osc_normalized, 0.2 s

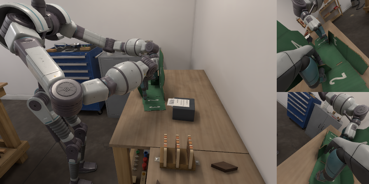R 617 -108 42, 1 0 -100, 1 100 0, 53, tips 21 10 154, 21 113 154, 8 54 91. L 703 96 39, 9 0 -100, -3 100 0, 0, tips 24 -47 132, 29 -66 134, 9 -57 76. Base. Camera 584 -1106 559, -1 89 -45, 100 -2 -6

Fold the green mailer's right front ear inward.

[-0.013, 0.009, -0.006, 0.000, 0.000, 0.000, -0.07, 0.000, 0.000, 0.000, 0.000, 0.017, -0.008, 0.000, 0.000, 0.000, 0.000, 0.000, 0.000, 0.000, 0.000, 0.000, 1.00, 0.000, 0.000, 0.000, 0.000, 0.000, 0.000, 0.000, 0.000, 0.000, 0.000, 0.000, 0.000]
